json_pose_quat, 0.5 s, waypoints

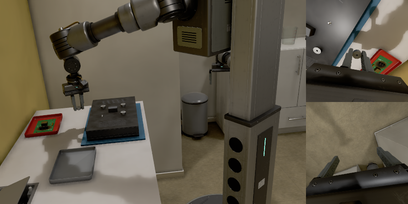R 425 -503 25, 0 0 -100, 74 68 0, 110. L 547 404 112, 1 1 -100, 23 97 1, 24. Base. Camera -702 972 645, 72 -59 -37, -65 -76 -6
{"right": {"position": [0.425, -0.503, 0.025], "rotation": [0.000, -0.402, -0.915, 0.000], "gripper": 0.110}, "left": {"position": [0.547, 0.404, 0.112], "rotation": [0.006, 0.118, 0.993, 0.004], "gripper": 0.024}, "base": [0.000, 0.000, 0.000]}

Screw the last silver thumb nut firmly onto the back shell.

{"left": {"position": [0.483, 0.335, 0.111], "rotation": [0.001, -0.148, 0.989, 0.000], "gripper": 0.020}}
